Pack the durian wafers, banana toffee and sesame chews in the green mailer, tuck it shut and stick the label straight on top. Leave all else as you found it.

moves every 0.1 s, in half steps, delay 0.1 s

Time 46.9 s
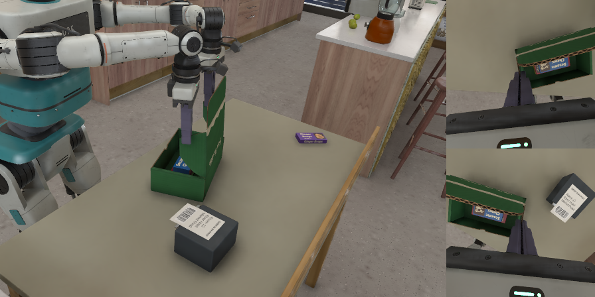C532 R489632465506600498489499401002e420566428 L501631522506600499470501405002e471580591

R482514516500526477500 L475514493491474478500
R474518512497518470500 L470518498492482471500
R471522508494510466500 L470522503492490467500
R471526507494504464500 L471526507492496465500
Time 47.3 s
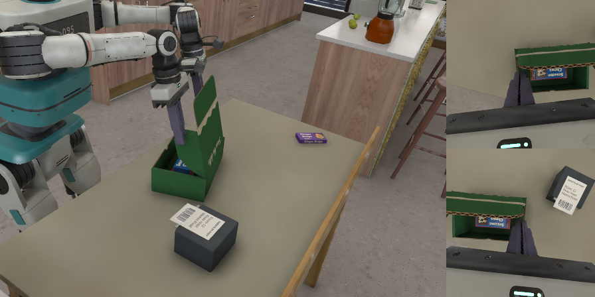C532 R485635468526596494473502404002e415564420 L496635521526596495486498401002e471582597

R470532505492500465500 L473530508494502464500
R471532502490496467500 L474530510496504466500
R477528500490492474500 L478528509498506471500
R482524497489490478500e491506490 L484522509501510477500
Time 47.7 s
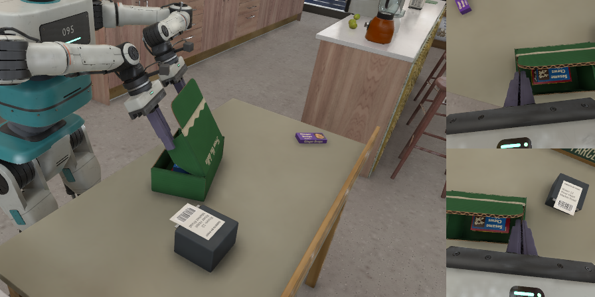C532 R479641469551586489476502403002e408565413 L490641522550586489484497401002e469585603

R489516497490492486500e497500497 L492516507503510482500e499504504
R493510498493494492522 L495508506503506489500
R498504499497496497500 L499504502
L498502501502502499500
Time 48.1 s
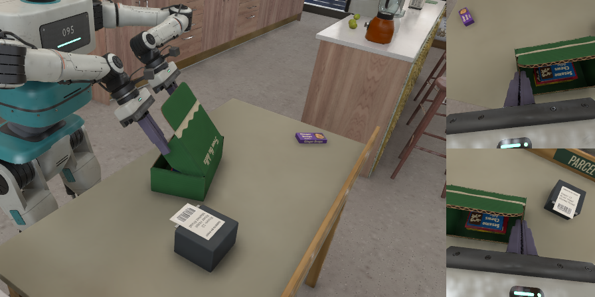C532 R476644468560579487481499402002e407566412 L488644524560579488478501403002e469587604

L500500500
R500500500 L500500500500500500500
hold
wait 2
R492488502502500506500
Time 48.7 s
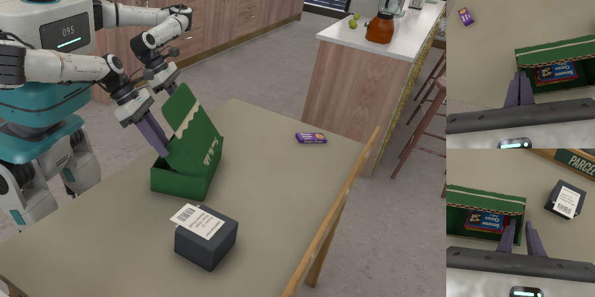C532 R476644468559579488482498402024e407566412 L488644524559580488477502403002e469587604

R482476503503502512500
R473464493505502517500
R469458480504500522540
R480456454502492520540
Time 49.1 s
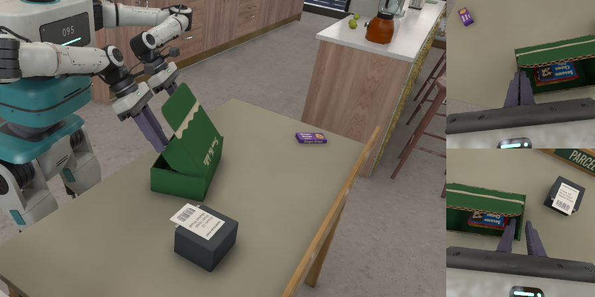C532 R473639468553584489481499402024e404563411 L488644524559580488477502403002e469587604

R497458434499484517540
R522458439498474513540
R542454458497466509532
R550452471495462506500
